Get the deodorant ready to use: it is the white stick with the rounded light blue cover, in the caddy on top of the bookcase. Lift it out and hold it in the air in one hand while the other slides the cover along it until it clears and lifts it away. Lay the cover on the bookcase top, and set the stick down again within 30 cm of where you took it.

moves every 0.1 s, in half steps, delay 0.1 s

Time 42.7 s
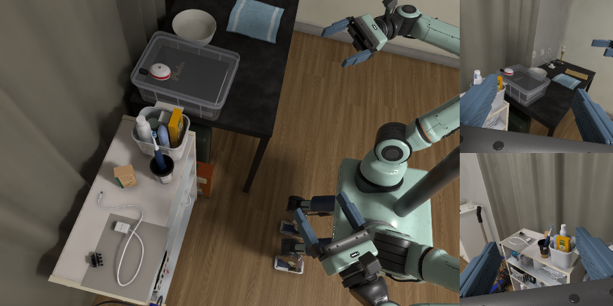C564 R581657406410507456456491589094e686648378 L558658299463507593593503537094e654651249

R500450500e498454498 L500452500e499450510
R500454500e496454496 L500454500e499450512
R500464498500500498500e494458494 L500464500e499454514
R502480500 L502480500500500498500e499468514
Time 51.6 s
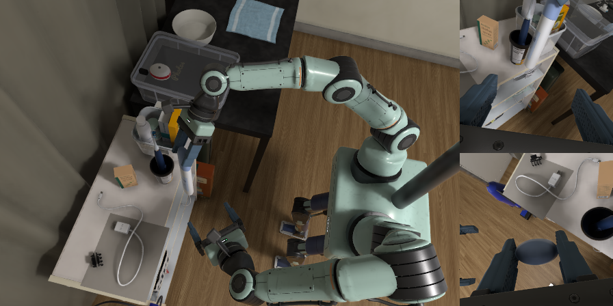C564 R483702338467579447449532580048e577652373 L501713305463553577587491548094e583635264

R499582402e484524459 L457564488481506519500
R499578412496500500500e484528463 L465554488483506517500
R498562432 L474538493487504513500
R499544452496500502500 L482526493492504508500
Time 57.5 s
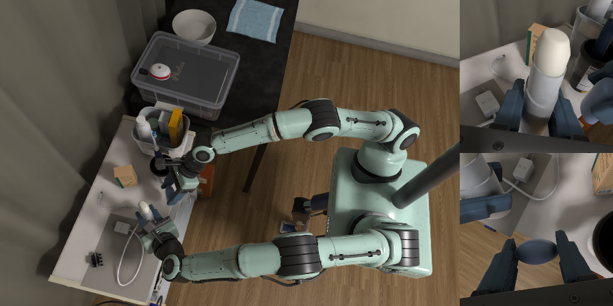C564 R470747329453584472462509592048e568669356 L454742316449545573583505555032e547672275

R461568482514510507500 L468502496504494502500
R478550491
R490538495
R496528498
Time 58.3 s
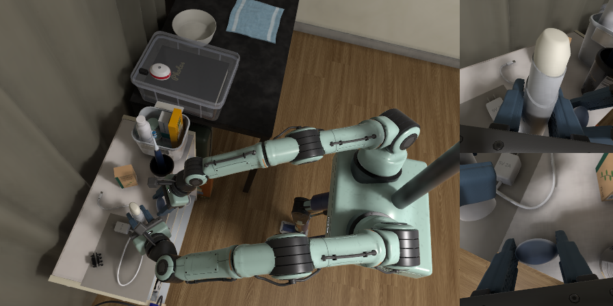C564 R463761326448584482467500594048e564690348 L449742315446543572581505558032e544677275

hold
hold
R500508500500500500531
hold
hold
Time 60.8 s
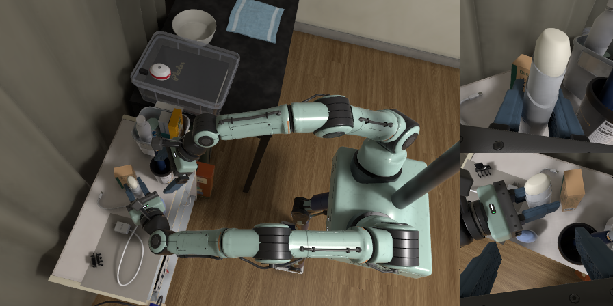C564 R469723337449584482467500594094e573661353 L443745340449526582585500553032e540696286

L498526504
L500520502
L500514500
hold
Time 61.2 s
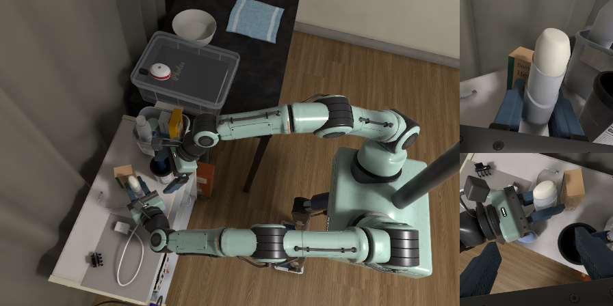C564 R469723337449584482467500595094e573662353 L442750342448524582585500553032e539703287

hold
hold
L500508500500500500530
hold
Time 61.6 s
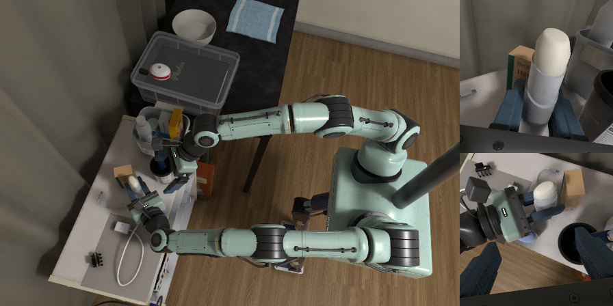C564 R469723337449584482467500594094e573662353 L442750342448524582585500553032e539703287

L500506500
hold
L502498498
L507496490
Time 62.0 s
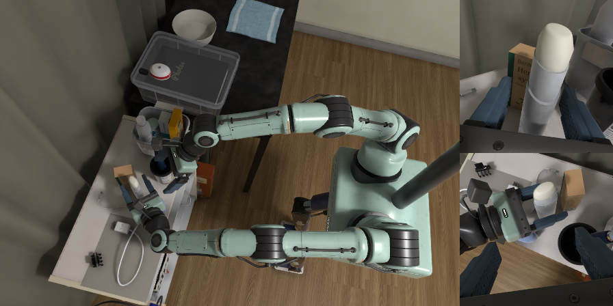C564 R469723337449584482467500594094e573662353 L442751342448524582585500553062e539704287

L513494479
L522488463
L531484450
L542472434
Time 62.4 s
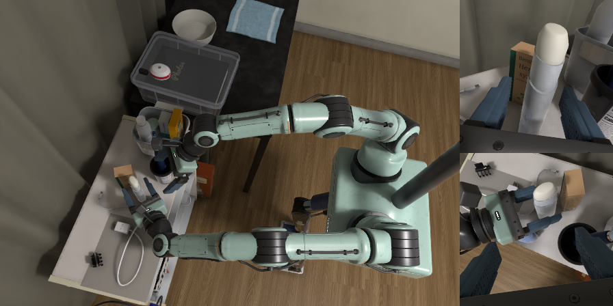C564 R469723337449584482467500594094e573662353 L445750338448524582585500553062e539700284

L548462424500500500532
L550452421
L546448428
L535454446
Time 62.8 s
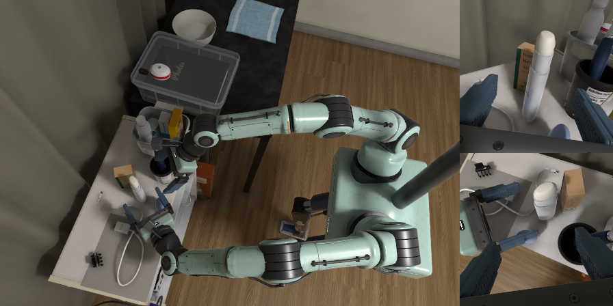C564 R469723337449584482467500594094e573662353 L452744325448524582584500554094e542686275

L524466463
L513482481e508478496
hold
hold
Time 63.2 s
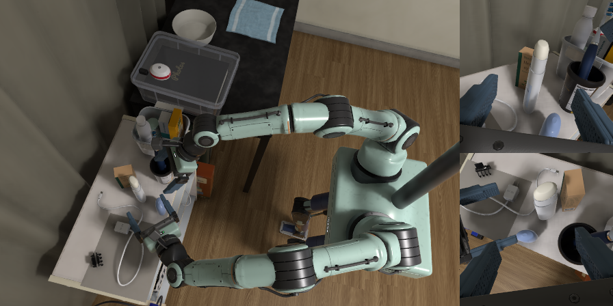C564 R469723337449584482467500594094e573662353 L457738319448524582584500554094e545678270

L500498500
hold
hold
hold
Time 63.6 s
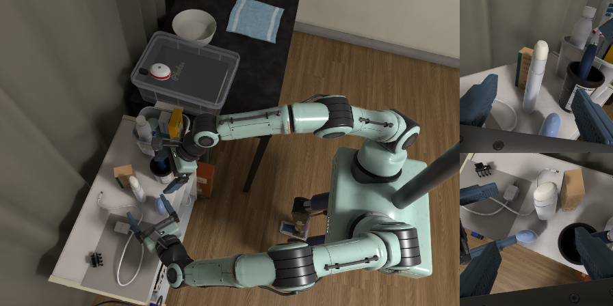C564 R469723337449584482467500594094e573662353 L457738319448524582584500553094e546677270

hold
hold
hold
hold
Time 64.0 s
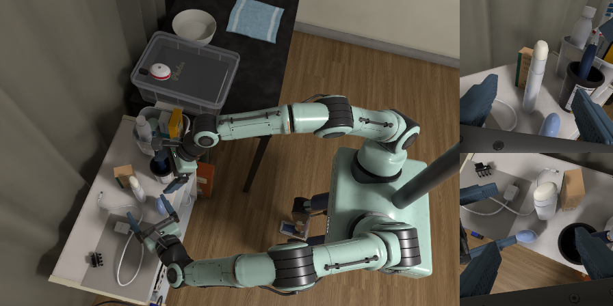C564 R469723337449584482467500594094e573662353 L457738319448524582585500553094e546677270

done
